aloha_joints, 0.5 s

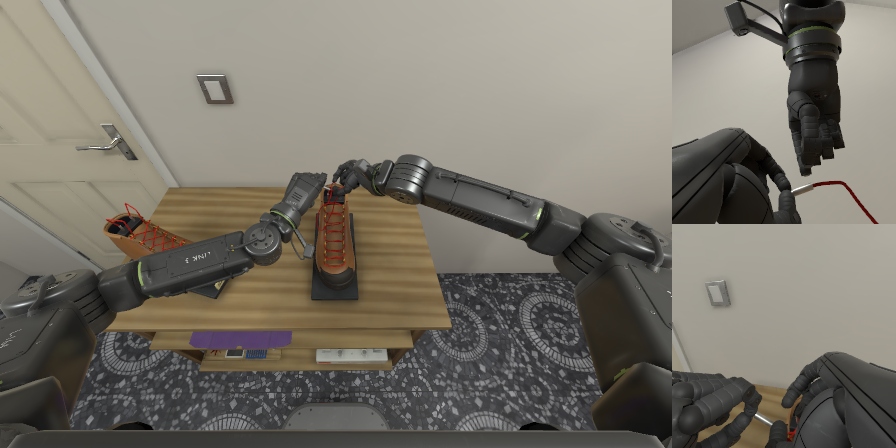R joints 70 38 -78 104 45 -39 94, 574 8 325, 4 73 -68, 100 -1 4, 6, tips 14 26 91, 15 53 92, 5 37 62, -8 33 56, -18 33 50. L joints 51 42 -77 112 -48 -39 89, 575 35 329, 84 -29 -46, -32 42 -85, 0, tips 14 -32 91, 16 -44 92, 5 -37 55, -9 -35 49, -18 -34 45. Torso joints 853. Base. Head 0 50. Camera 132 0 719, 64 0 -77, 0 -100 0
[0.881, 0.737, -1.341, 1.958, -0.845, -0.685, 1.560, 0.00, 0.014, -0.032, 0.091, 0.016, -0.044, 0.092, 0.005, -0.037, 0.055, -0.009, -0.035, 0.049, -0.018, -0.034, 0.045, 1.216, 0.668, -1.369, 1.820, 0.778, -0.688, 1.640, 0.08, 0.014, 0.026, 0.091, 0.015, 0.053, 0.092, 0.005, 0.037, 0.062, -0.008, 0.033, 0.056, -0.018, 0.033, 0.050, 0.853, 0.000, 0.000, 0.000, 0.001, 0.874]

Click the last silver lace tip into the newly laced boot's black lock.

[0.877, 0.738, -1.338, 1.955, -0.858, -0.675, 1.569, 0.00, 0.015, -0.035, 0.089, 0.016, -0.039, 0.090, 0.005, -0.037, 0.055, -0.009, -0.035, 0.049, -0.017, -0.034, 0.045, 1.211, 0.655, -1.366, 1.815, 0.765, -0.694, 1.648, 0.08, 0.014, 0.026, 0.091, 0.015, 0.053, 0.092, 0.005, 0.037, 0.063, -0.008, 0.033, 0.055, -0.017, 0.033, 0.050, 0.853, 0.000, 0.000, 0.000, -0.001, 0.873]
